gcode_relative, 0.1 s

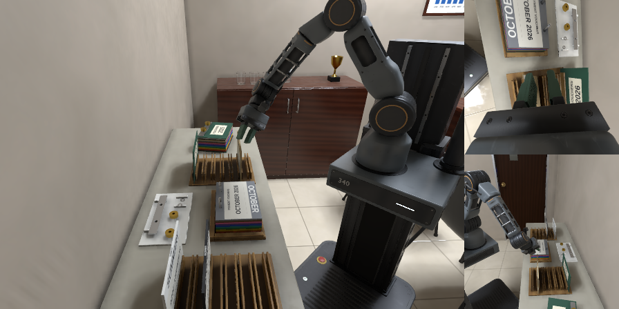R 287 -375 185, 67 11 -74, 67 -52 53, 22. Base. Camera 908 212 569, -61 -64 -46, -72 70 -1

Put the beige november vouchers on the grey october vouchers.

G91 G1 X-6.8 Y-9.5 Z0.5 A2.5 B3.2 C-0.1 S21.9
